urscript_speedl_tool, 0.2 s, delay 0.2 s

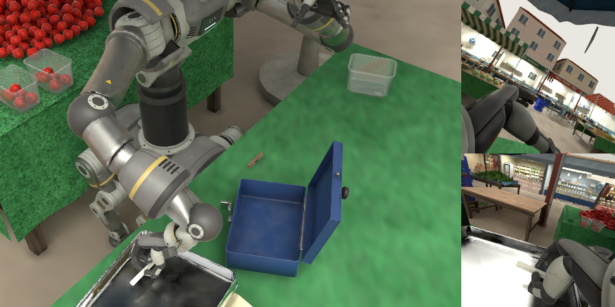R -181 952 633, -28 89 -36, -79 0 61, 1, tips 14 27 91, 16 46 92, 5 36 57, -8 35 51, -18 34 46. L 180 552 973, -27 14 -95, -89 34 31, 81, tips 13 10 103, 18 -89 104, 3 -89 105, -11 -90 102, -24 -88 86. Camera 1129, 0 69 72, 100 0 0

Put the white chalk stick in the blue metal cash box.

speedl(in_tool([-0.087, -0.108, -0.076, 0.13, 0.15, -0.21]), a=5) # right
rq_move(255) # right
set_thumb([0.000, 0.000, 0.000]) # right
set_index([0.000, 0.000, 0.000]) # right
set_middle([0.000, 0.000, 0.000]) # right
set_ring([0.000, 0.000, 0.000]) # right
set_little([0.000, 0.000, 0.000]) # right
speedl(in_tool([0.000, 0.000, 0.000, 0.00, 0.00, 0.00]), a=5) # left
rq_move(0) # left
set_thumb([0.000, 0.000, 0.000]) # left
set_index([0.000, 0.000, 0.000]) # left
set_middle([0.000, 0.000, 0.000]) # left
set_ring([0.000, 0.000, 0.000]) # left
set_little([0.000, 0.000, 0.000]) # left
